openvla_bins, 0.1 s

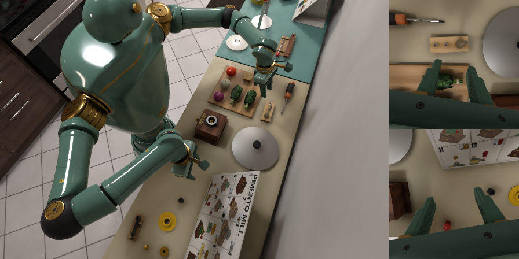R -1 138 756, 32 45 83, -25 89 -39, 62. L 315 -169 925, 29 58 76, -60 73 -33, 40. Base. Camera 940, -5 -43 -90

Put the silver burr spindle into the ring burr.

116 141 117 129 131 139 144 132 136 131 127 129 129 94 128 128 128
